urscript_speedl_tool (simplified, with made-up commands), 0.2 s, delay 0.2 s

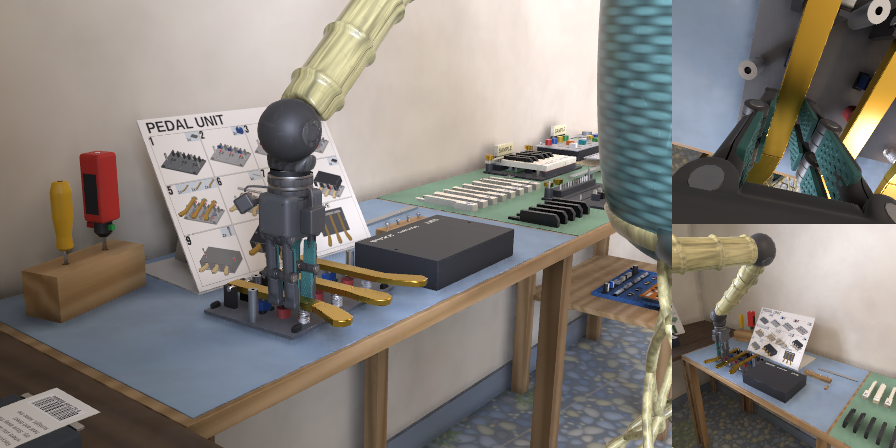R -62 382 1071, 0 100 0, 59 0 81, 24. Camera 432, 0 26 97, 100 0 0

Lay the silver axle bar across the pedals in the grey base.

speedl(in_tool([0.001, 0.001, -0.017, 0.00, 0.00, 0.00]), a=5)
rq_move(178)
